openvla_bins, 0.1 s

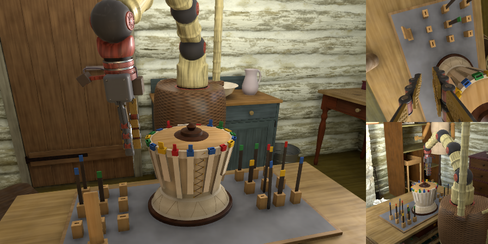R -128 54 609, 5 92 40, -1 -40 92, 22. Base. Camera 551, 0 -95 -32

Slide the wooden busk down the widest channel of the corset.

113 135 122 125 119 126 42 128 128 128
